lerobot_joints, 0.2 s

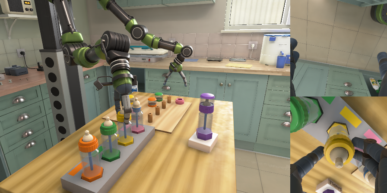R joints 34 17 89 -14 -70 -159, 523 -551 994, -1 2 -100, -57 82 2, 41, tips 0 -30 146, 12 29 147, -12 28 147. L joints 0 39 36 0 -116 0, 601 220 896, 0 0 -100, -100 0 0, 126, tips 0 75 145, 12 -74 147, -12 -74 147. Torso joints 765. Base. Camera 748 -1087 1262, -26 91 -33, 96 26 -2
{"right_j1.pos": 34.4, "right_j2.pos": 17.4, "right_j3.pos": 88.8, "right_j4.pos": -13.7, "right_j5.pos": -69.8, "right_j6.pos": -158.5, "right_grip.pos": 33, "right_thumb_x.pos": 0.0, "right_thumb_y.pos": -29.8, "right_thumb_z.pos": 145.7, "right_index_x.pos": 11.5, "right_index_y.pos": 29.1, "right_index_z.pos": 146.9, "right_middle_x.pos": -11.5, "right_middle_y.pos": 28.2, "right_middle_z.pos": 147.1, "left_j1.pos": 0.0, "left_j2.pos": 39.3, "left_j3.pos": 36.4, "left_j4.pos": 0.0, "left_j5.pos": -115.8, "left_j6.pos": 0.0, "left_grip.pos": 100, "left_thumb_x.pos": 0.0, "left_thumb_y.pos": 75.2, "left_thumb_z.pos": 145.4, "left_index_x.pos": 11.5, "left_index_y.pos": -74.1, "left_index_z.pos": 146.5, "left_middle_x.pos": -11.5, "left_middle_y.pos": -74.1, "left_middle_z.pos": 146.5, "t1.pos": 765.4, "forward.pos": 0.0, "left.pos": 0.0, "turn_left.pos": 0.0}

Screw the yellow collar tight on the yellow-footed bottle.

{"right_j1.pos": 31.2, "right_j2.pos": 20.8, "right_j3.pos": 83.6, "right_j4.pos": -31.5, "right_j5.pos": -81.7, "right_j6.pos": -125.6, "right_grip.pos": 20, "right_thumb_x.pos": 0.0, "right_thumb_y.pos": -21.8, "right_thumb_z.pos": 142.7, "right_index_x.pos": 11.5, "right_index_y.pos": 23.2, "right_index_z.pos": 144.9, "right_middle_x.pos": -11.5, "right_middle_y.pos": 22.3, "right_middle_z.pos": 145.1, "left_j1.pos": 0.0, "left_j2.pos": 39.3, "left_j3.pos": 36.4, "left_j4.pos": 0.0, "left_j5.pos": -115.7, "left_j6.pos": 0.0, "left_grip.pos": 100, "left_thumb_x.pos": 0.0, "left_thumb_y.pos": 75.2, "left_thumb_z.pos": 145.4, "left_index_x.pos": 11.5, "left_index_y.pos": -74.1, "left_index_z.pos": 146.5, "left_middle_x.pos": -11.5, "left_middle_y.pos": -74.1, "left_middle_z.pos": 146.5, "t1.pos": 765.3, "forward.pos": 0.1, "left.pos": 0.0, "turn_left.pos": 0.0}
